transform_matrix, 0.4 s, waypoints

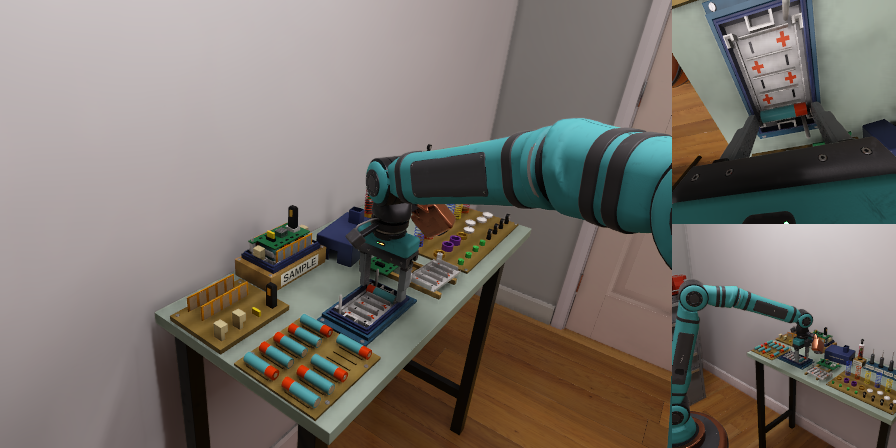R 698 -238 817, 0 -1 -100, 99 15 0, 74. Camera 201 407 1348, 63 -64 -45, -69 -72 6
matrix: -0.150 0.989 -0.004 0.698 0.989 0.150 -0.008 -0.238 -0.007 -0.005 -1.000 0.817; gripper: 0.074

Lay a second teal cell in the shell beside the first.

matrix: -0.146 0.989 -0.002 0.703 0.989 0.146 -0.008 -0.185 -0.007 -0.004 -1.000 0.846
